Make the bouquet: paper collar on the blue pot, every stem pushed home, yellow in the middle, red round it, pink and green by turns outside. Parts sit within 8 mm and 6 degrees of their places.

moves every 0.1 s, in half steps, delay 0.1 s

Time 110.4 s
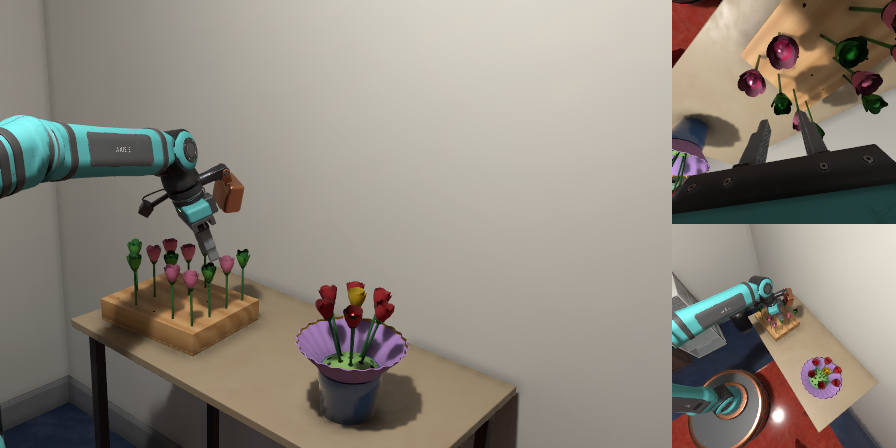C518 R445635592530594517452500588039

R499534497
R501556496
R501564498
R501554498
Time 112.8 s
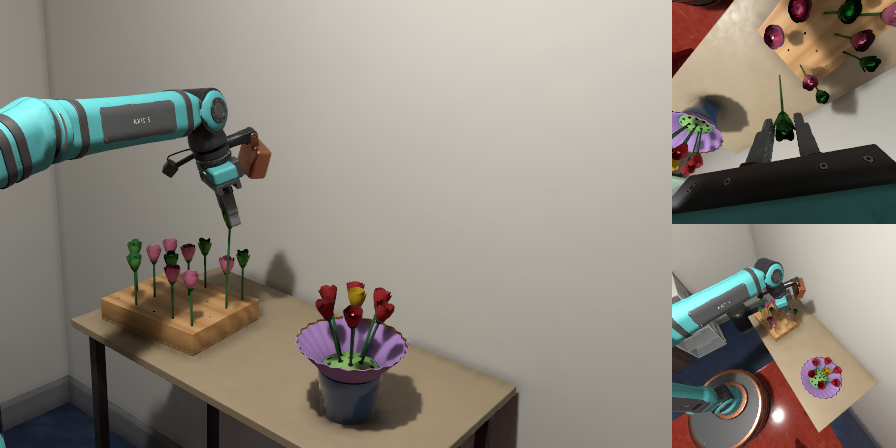C518 R459613587524596515452498588028

R641466442495500516500
R640466443495500516500
R639466442495500516500
R639466443495500516500
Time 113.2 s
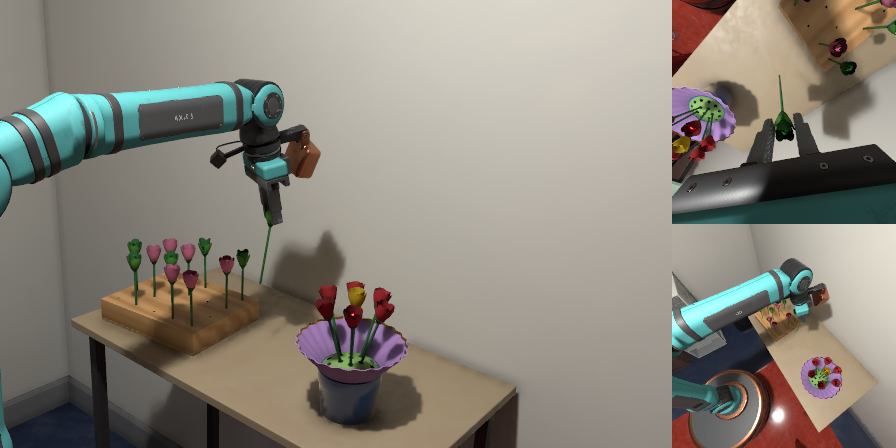C518 R480608579515598513452496588027

R639466443495500516497
R640466443495500516500
R639466443495500516500
R638466442495502516500
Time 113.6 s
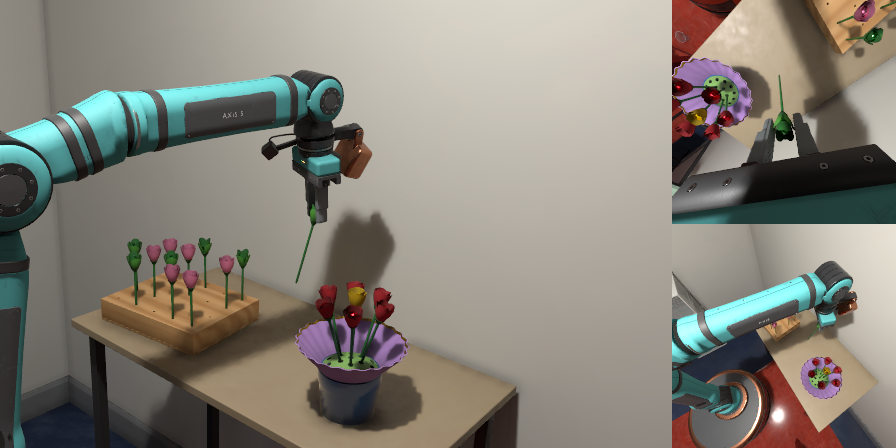C518 R502603570506599511452493588026

R637468443495502516500
R638466443496500516500
R637466443496500516500
R637466444496500516500
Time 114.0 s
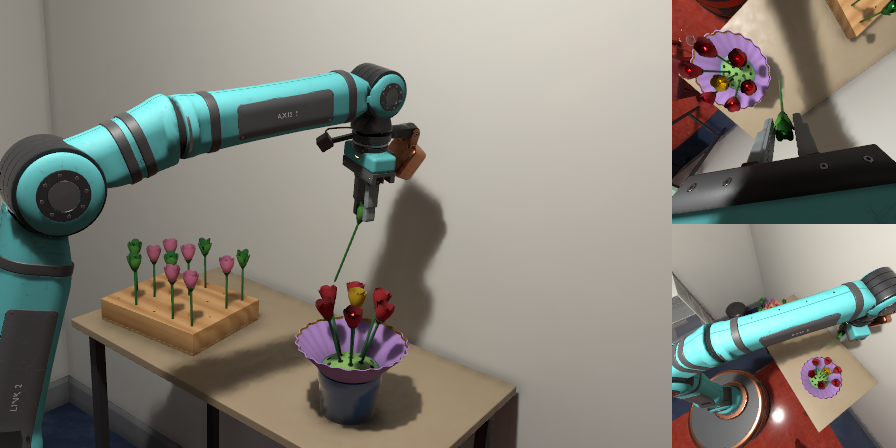C518 R523599562497600509453491588026

R636468443495500518500
R635478439495500518500
R632492435495500518497
R611528430494500517500
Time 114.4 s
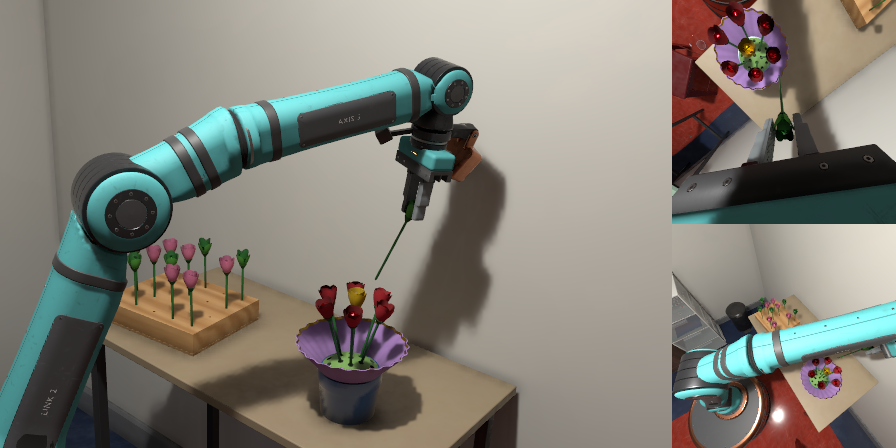C518 R544594553488599507454489588026

R580564430494500517500
R533600438496500514500
R492618450
R463616464498500504500
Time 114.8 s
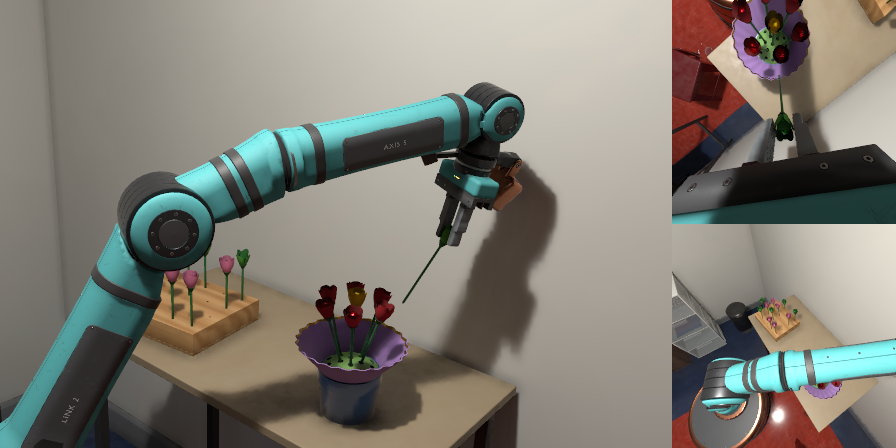C518 R557604543479598504455487589025

R451602476
R458574486
R473546492
R485522495
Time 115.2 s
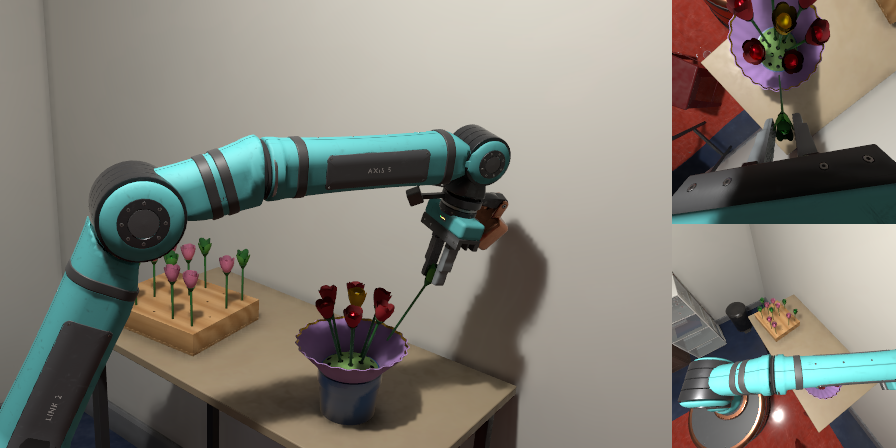C518 R551620540478598504456487589025

R493508497
hold
hold
hold
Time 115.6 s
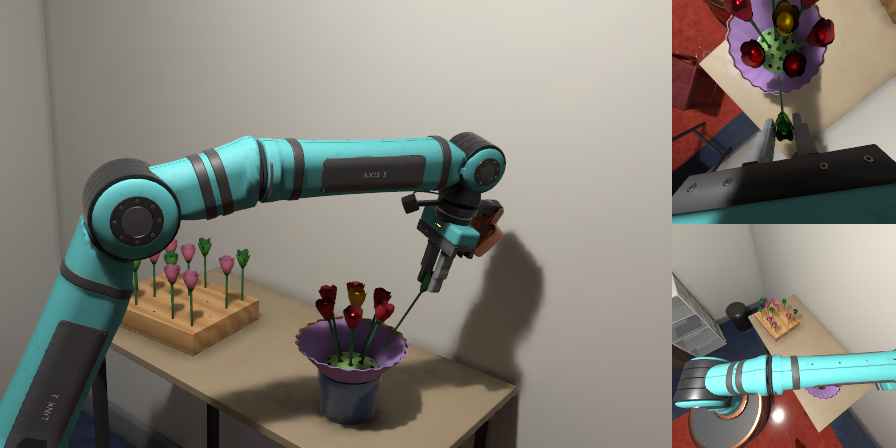C518 R550622539478598504456487589025

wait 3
R496496500
hold
hold
R488508497
R482520496499500502500
R475532493
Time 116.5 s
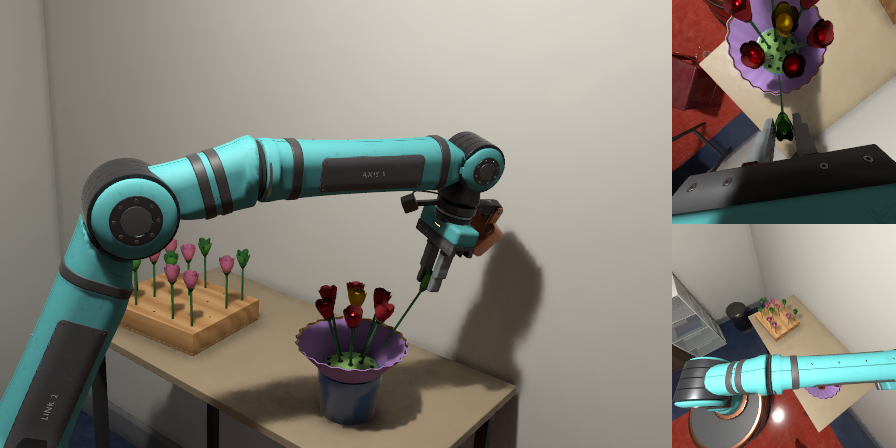C518 R549622539478598504456487589025

R474536495
R473538493
R473540493
R471544492
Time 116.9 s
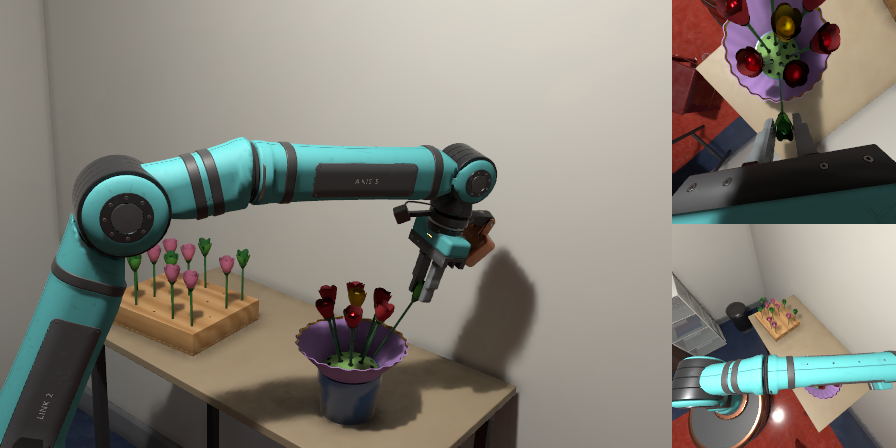C518 R546627539477597503456487589025

R471544492
R475536493
R481526494
hold
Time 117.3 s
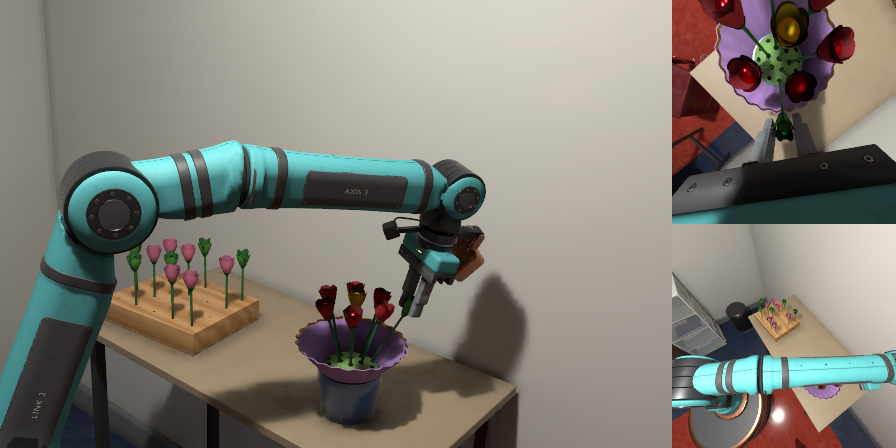C518 R542634538477597503456487589025

hold
hold
hold
R496500498500500500514
hold
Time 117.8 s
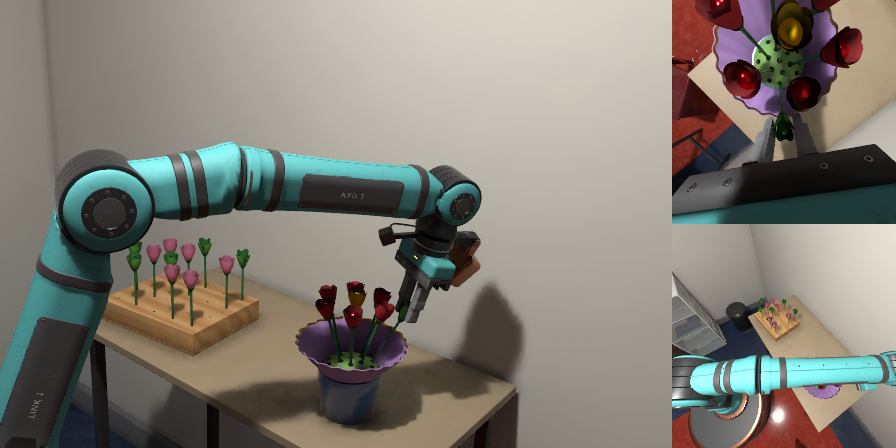C518 R541636537478597503456487589025

hold
hold
R504484502
R515464504
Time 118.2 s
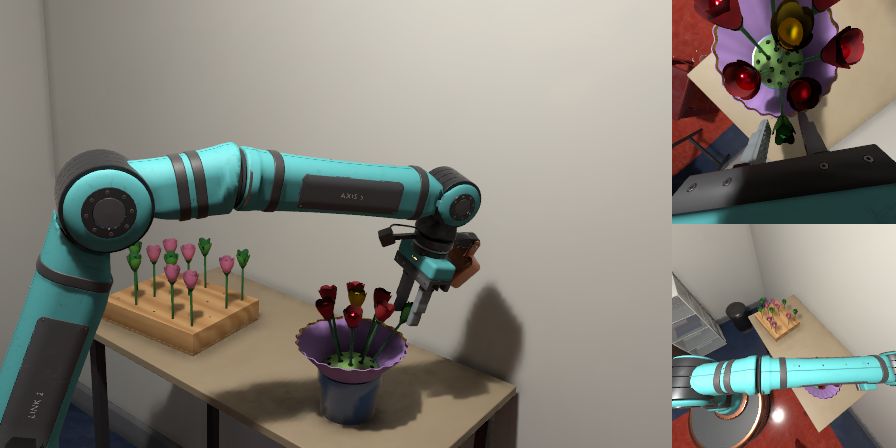C518 R541637537477597503456487589039

R522436514501498498500
R518410529502496494500
R488408547504494491500
R446426563506492487500
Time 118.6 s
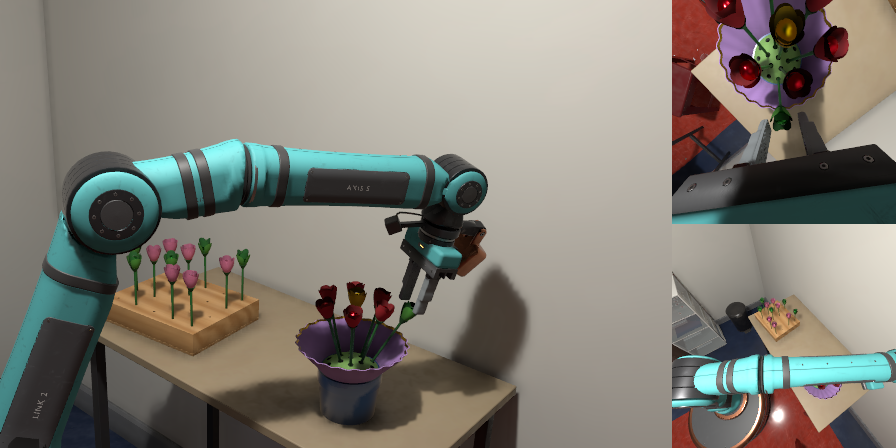C518 R544630539478597503455487588039

R407450574508490484500
R381470581509488482500
R373478581509488482500
R371484582508488481500
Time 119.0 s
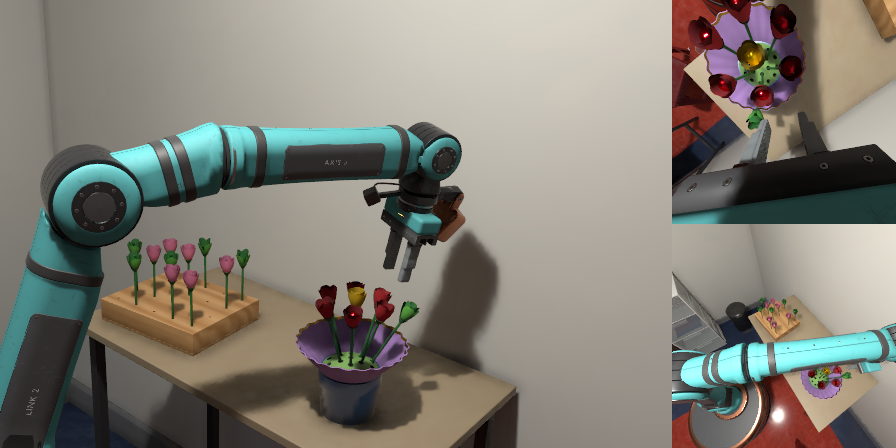C518 R534620549485599505450488586039

R371488582508488482500
R371492583510486480500
R370496582510486480500
R370502582511486481500
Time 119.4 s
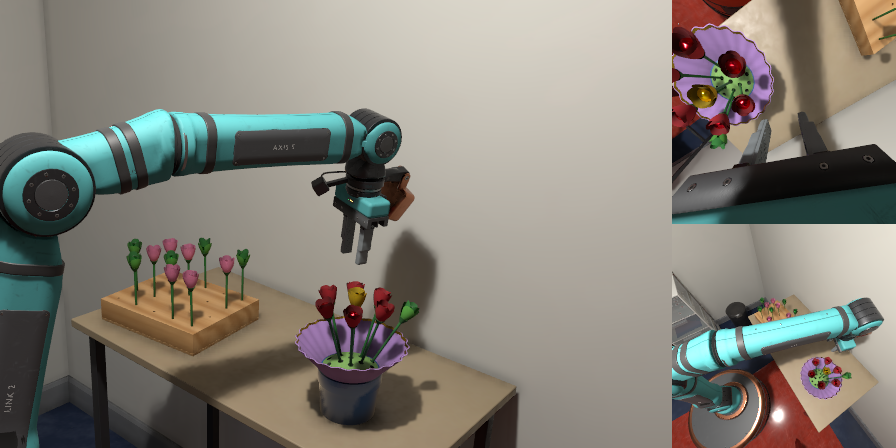C518 R515619562495599508443490582039

R371510583510488483500
R371518582509488482500
R374524582510488482500
R373530581510488482500
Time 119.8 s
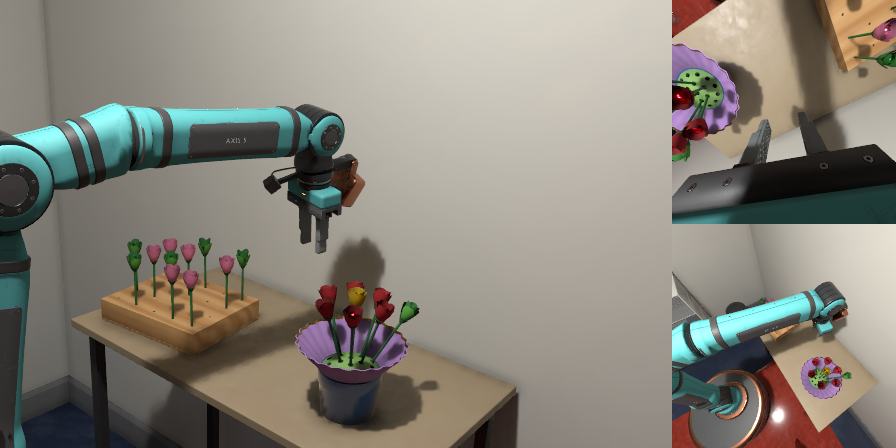C518 R495620575504599513437492577039

R374534580511488483500
R375538580510488481500
R376540579509488483500
R377542579509486483500
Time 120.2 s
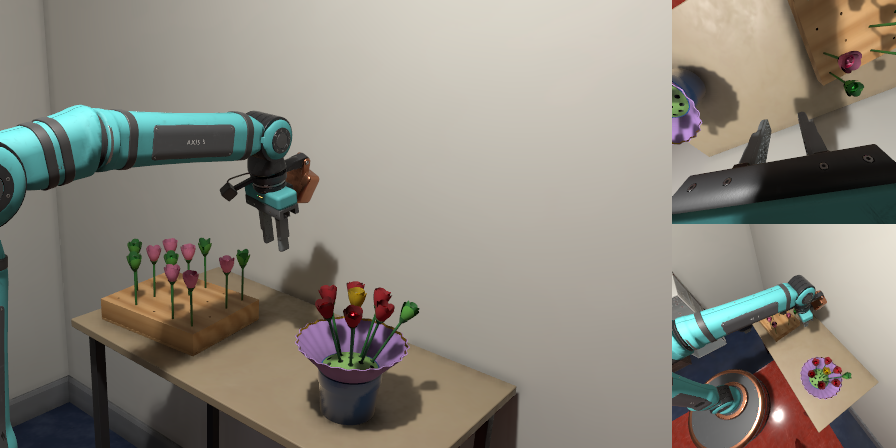C518 R477625587512598518431495573039

R382540576509488484500
R392536568508488485500
R415530553507492489500
R444520536505494494500
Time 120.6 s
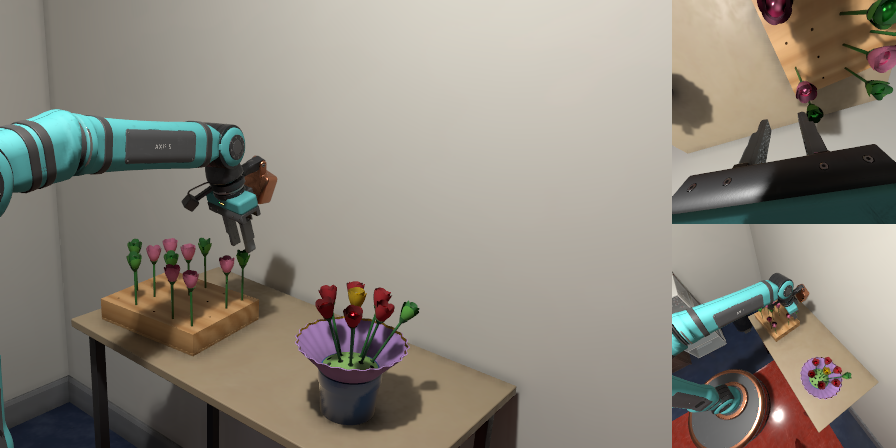C518 R459632599520595523427499568039

R469510518
R486502508
hold
hold
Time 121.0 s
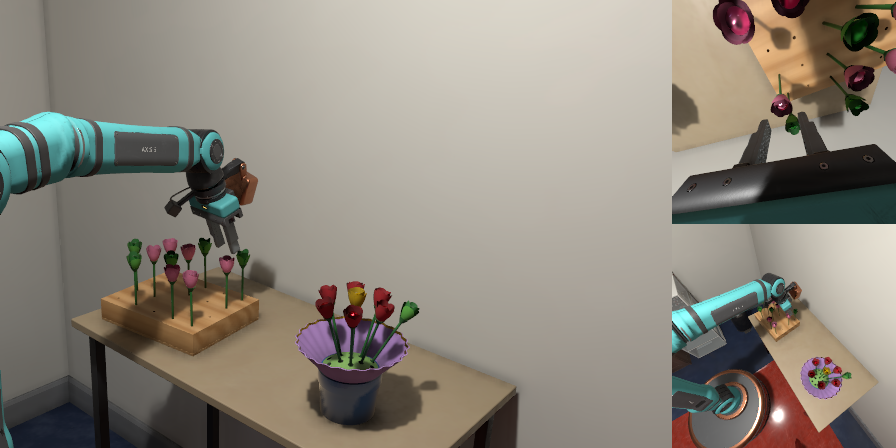C518 R452634604522594525425500566039

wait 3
R500498497
hold
hold
R500516497500500500497
R502534499
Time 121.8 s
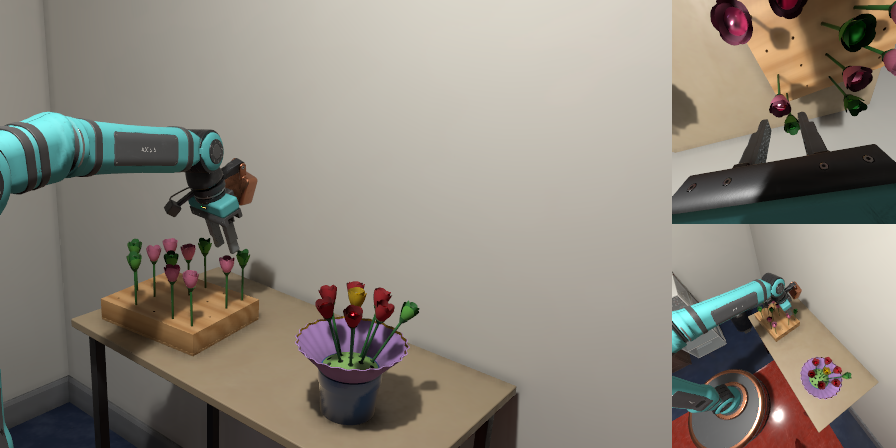C518 R451634604522594526425500566039

R502556499
R500564497
R500554497500500497500
R500538497
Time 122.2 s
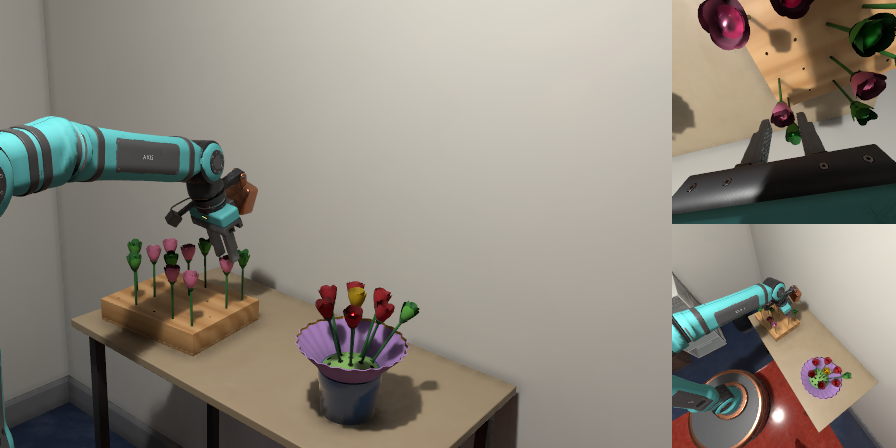C518 R452641604522594526425500566036

R499518498
hold
hold
R499498498500500500497
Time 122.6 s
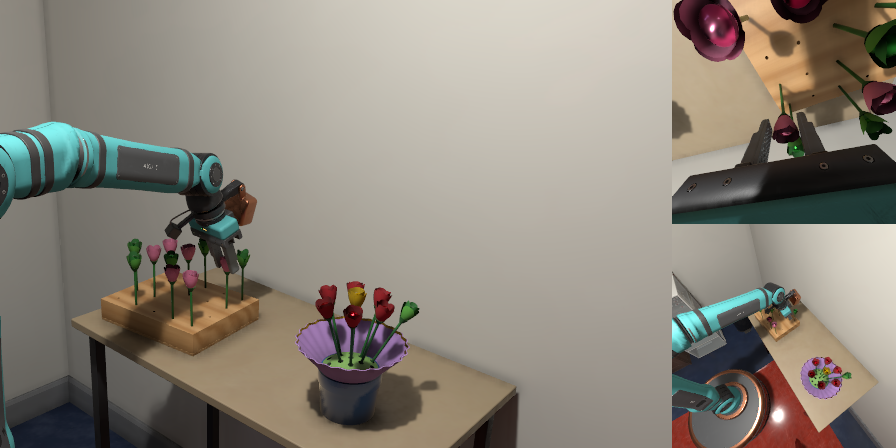C518 R452646604523594526425500566036

hold
R499498498500500500497
hold
R500494497
R500472497500500500497
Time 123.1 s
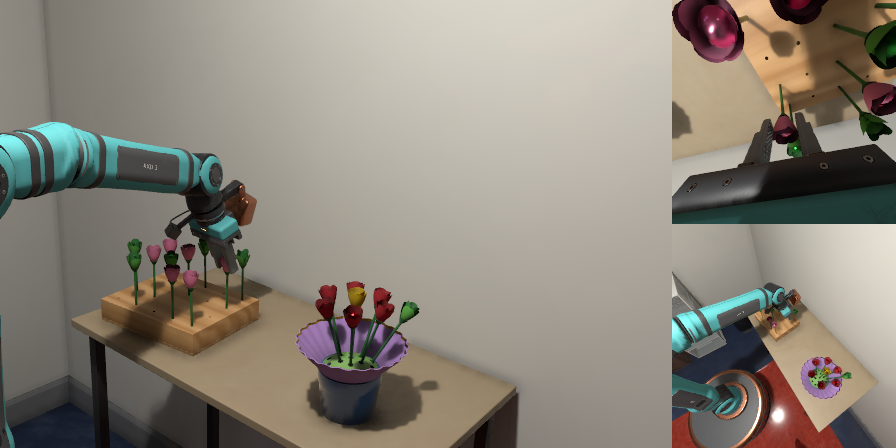C518 R452646604523594526425500566031

R500444497
R499404498
R499372498500500500497
R500352497
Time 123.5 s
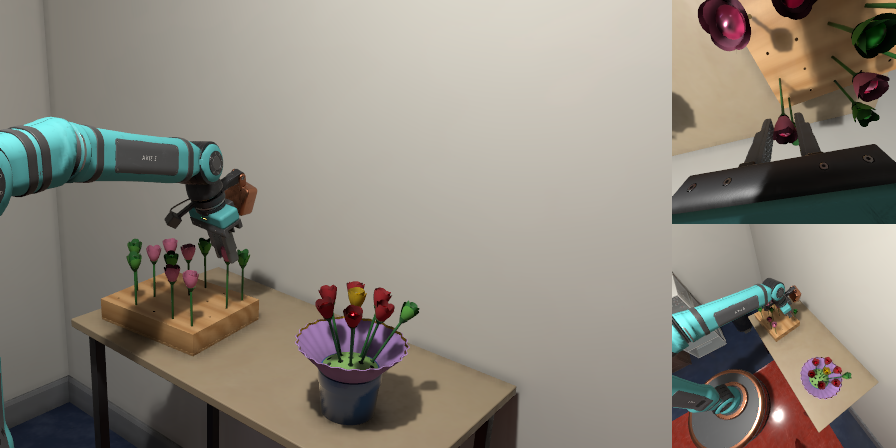C518 R452638604523594526425500566029

R504344495501500502500
R513344488501500502497
R525348480501500504500
R544356466502500506500
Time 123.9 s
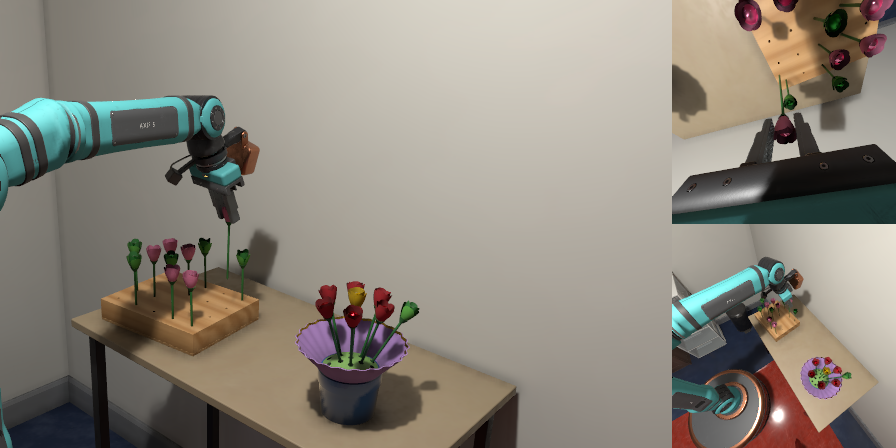C518 R453615603522594526425500566028

R564370452503500508500
R583392438503500510497
R598414424504500512500
R610440416502500513500
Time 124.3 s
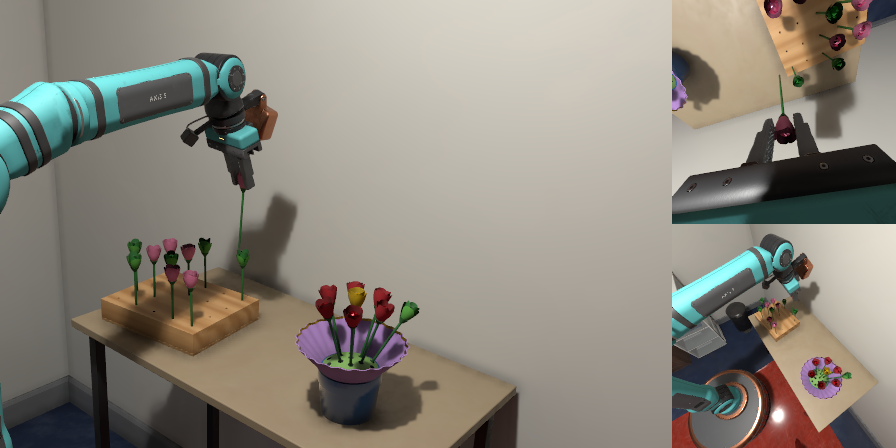C518 R462596596518595527425496566027

R617458413505500514500
R620474410505500514500
R621482409505500514497
R623488407503500515500
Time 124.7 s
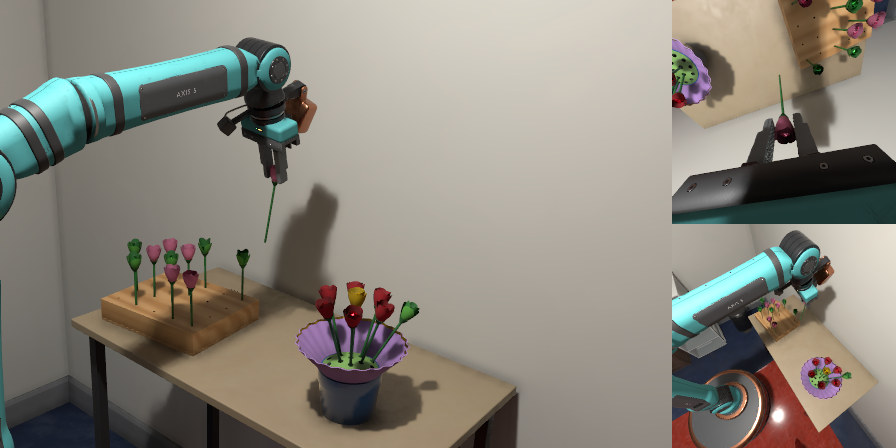C518 R480589584511595529425488565026

R623488407503500515500
R622488407504500515500
R621490407504500515500
R620488407504500515500
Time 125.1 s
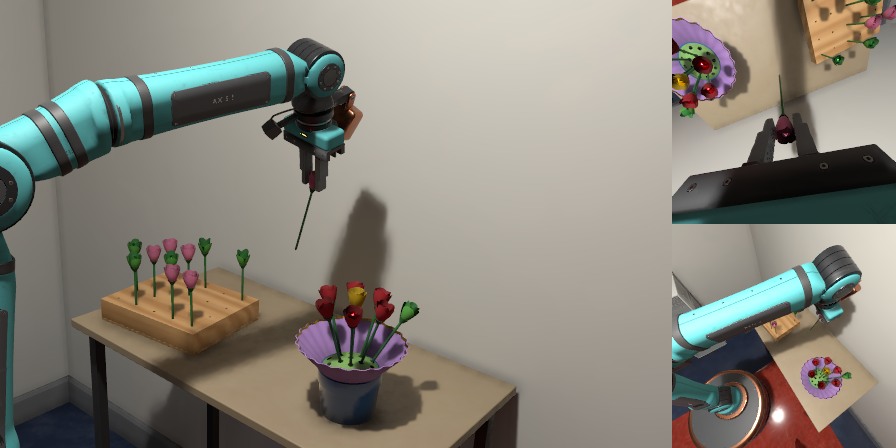C518 R499588570503595532427480565025

R621488408504500515500
R621488408504500515500
R622488409504500515500
R621488408504500515500
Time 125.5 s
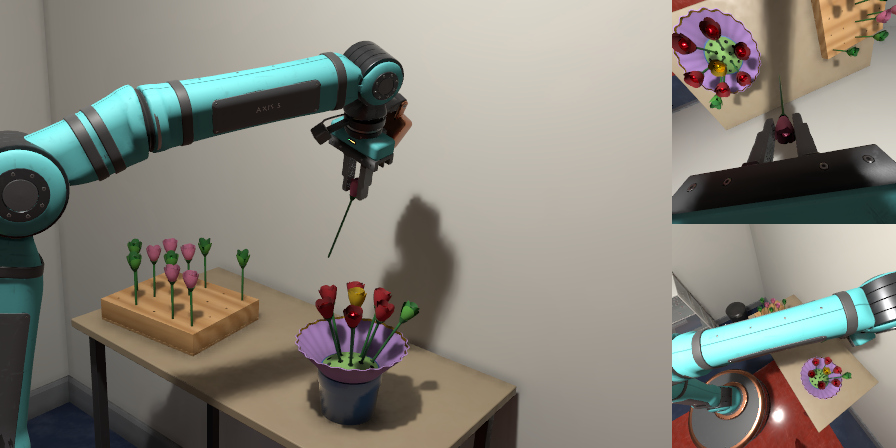C518 R518586556495594534428473564025

R621488408504500515500
R620488407504502515500
R620490406504502515500
R620494407504500515500
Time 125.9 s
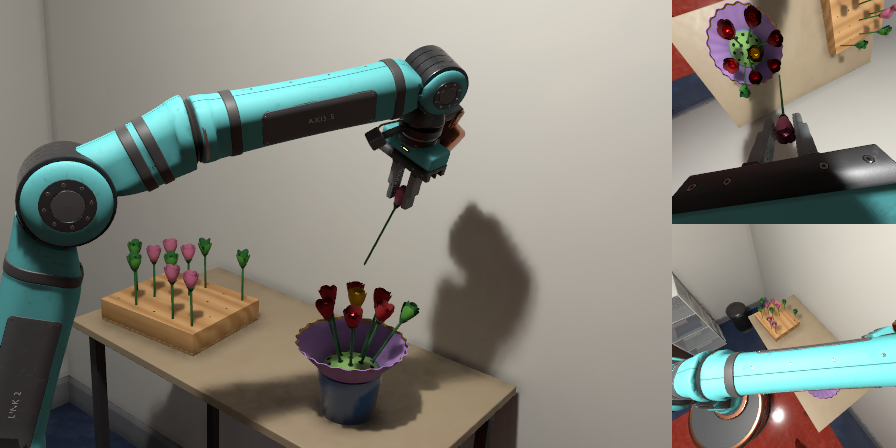C518 R536585542487592536431466564025

R618502407504500517500
R609524408504500517500
R591552412504500517500
R556588430503500513500
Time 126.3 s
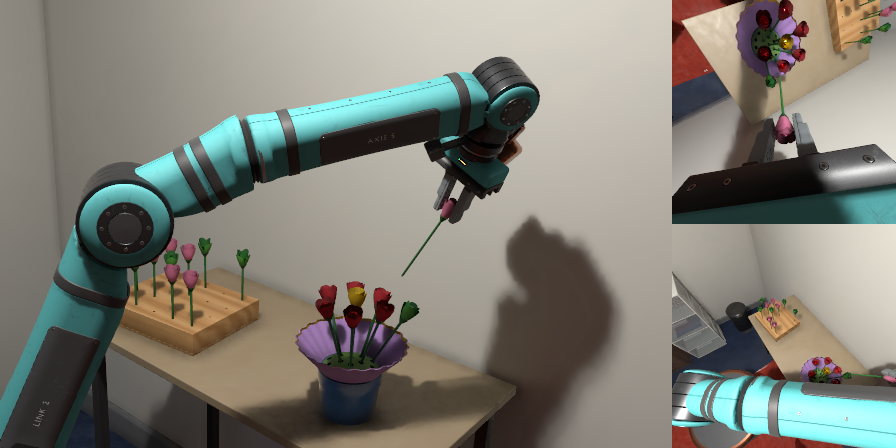C518 R555586529479590538435458563025

R516614451502500511500
R476630479
R449634498
R440624506
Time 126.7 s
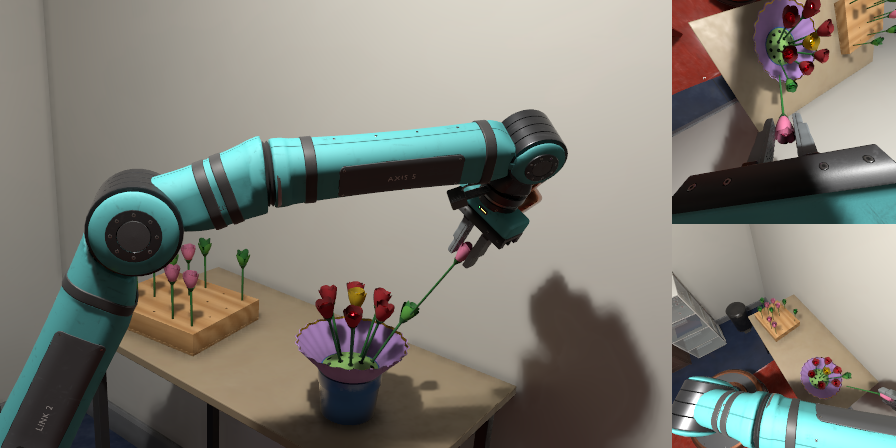C518 R558603521474588540437453562025

R442606511
R457574507
R472544505
R486520502
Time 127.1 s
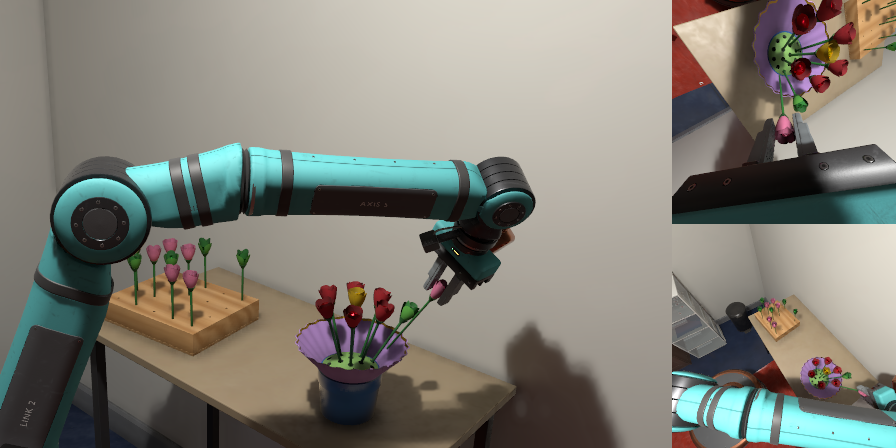C518 R550619523474588540438453563025

hold
hold
R497498500
hold
hold
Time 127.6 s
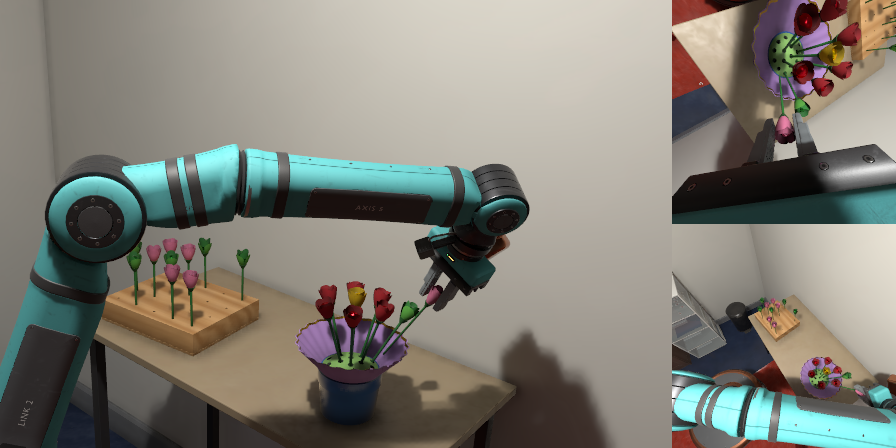C518 R549621523474588539437454563025

hold
hold
R494496500
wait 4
R492510500
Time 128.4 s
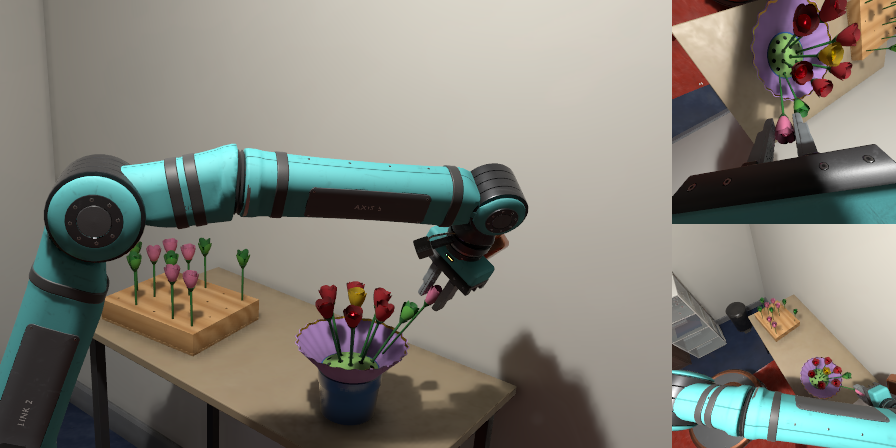C518 R549621523474588539437454563025

R483522502501500499500
R476534503
R472538505
R472542505
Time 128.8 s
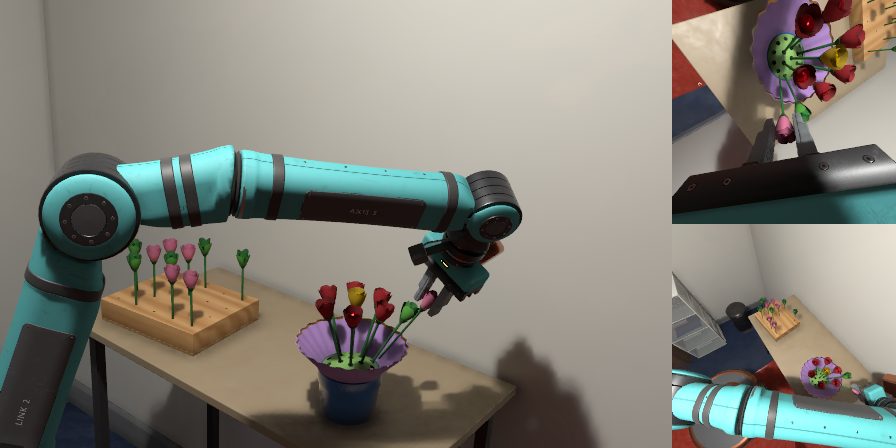C518 R547625524474588540437453562025

R472542504
R472544505
R470546506499500499500
R474538505
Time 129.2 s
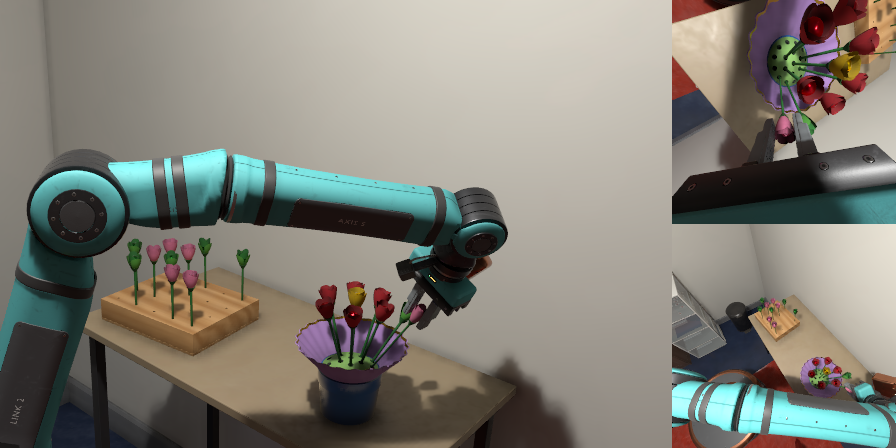C518 R543632525474588540437453562025

R481526504
R487514501
hold
hold
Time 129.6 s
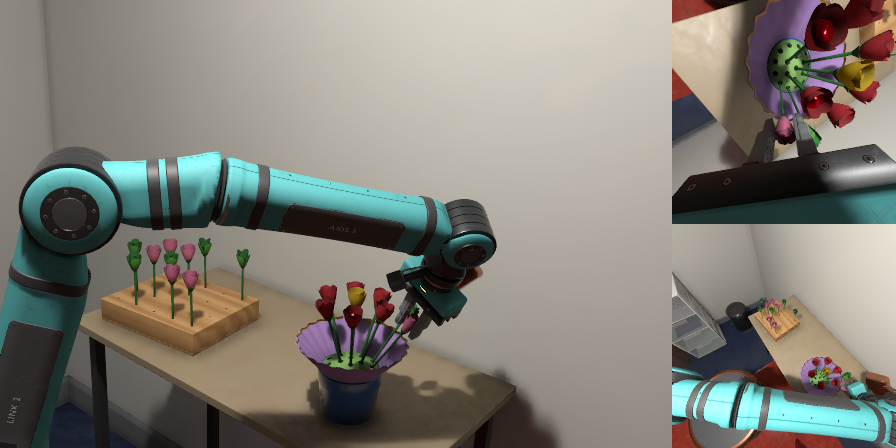C518 R540636525475588539437454563025

hold
hold
R497498500500500500514
hold
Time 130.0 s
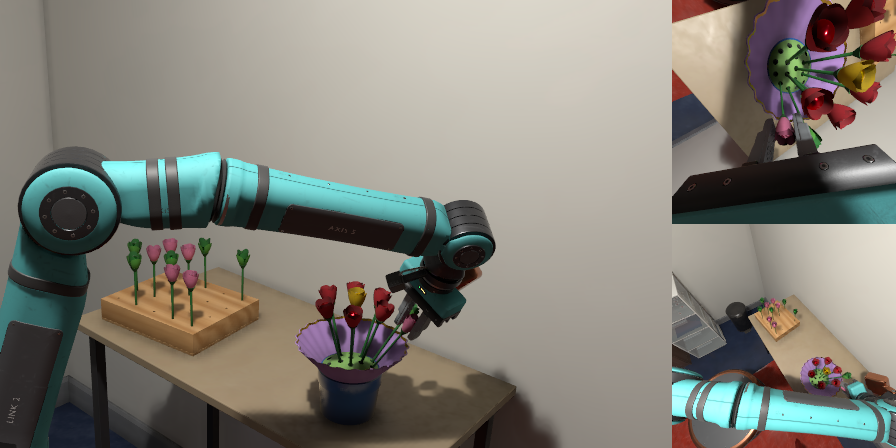C518 R540636525475588539437454563025

hold
hold
R500492497
R510474496
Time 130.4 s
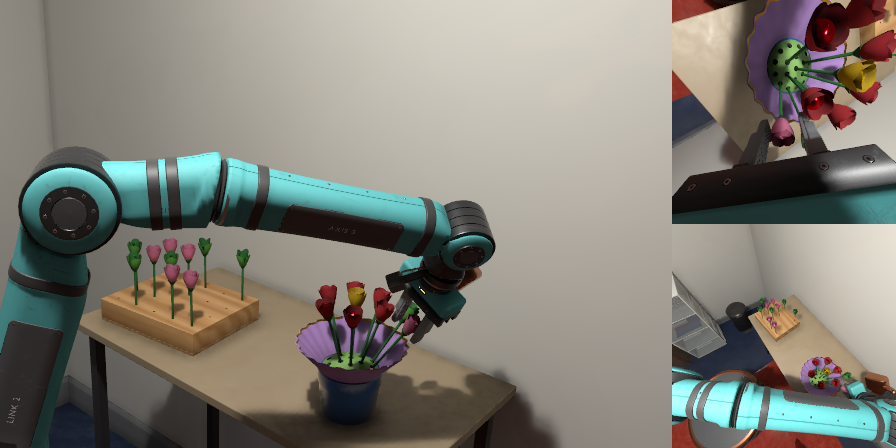C518 R540637526475588539437454563039

R517452495
R510430510497502497500
R489418532497502494500
R457420562495502491500
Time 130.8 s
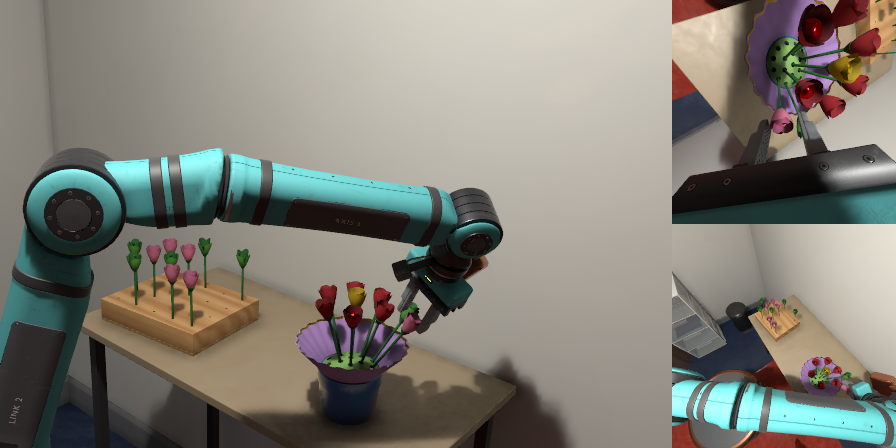C518 R542630526475589539437455563039

R428430584492502488500
R408440597491504487500
R399448603491504487500
R397450603490504487500
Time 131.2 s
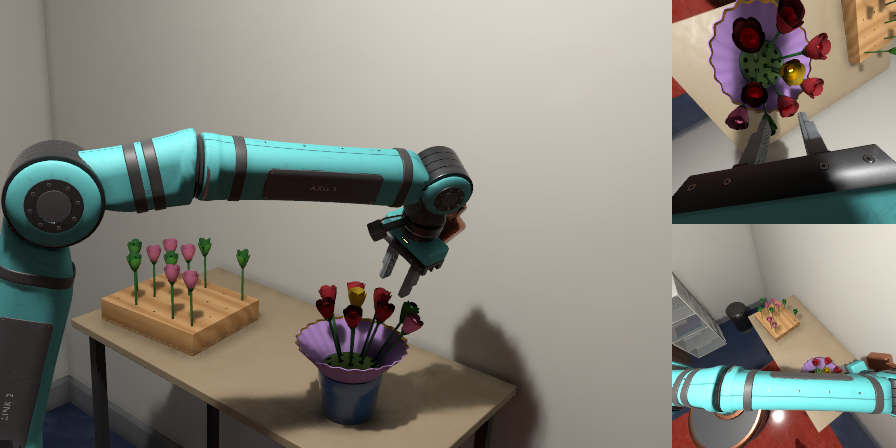C518 R533620538481592535436461566039

R397454604492504488500
R395460604492504489500
R394468606492506489500
R393476608490504487500
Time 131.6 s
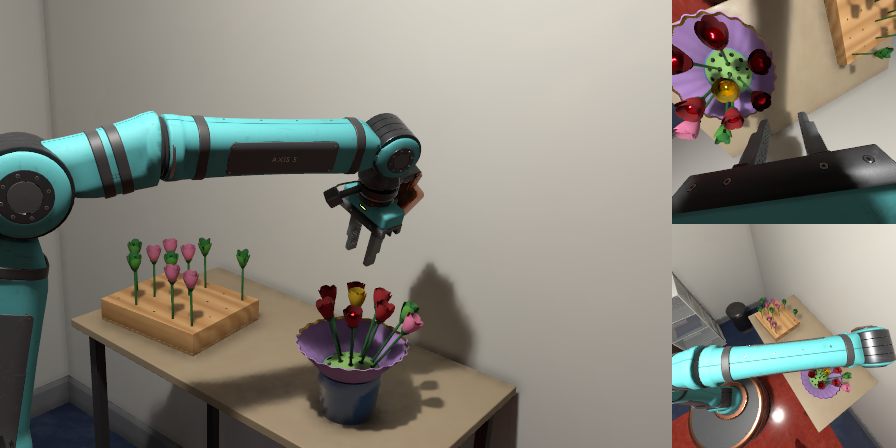C518 R517614554487594531435469569039

R393486608490504487500
R393498608490504487500
R393510608490504487500
R393522605490504487500
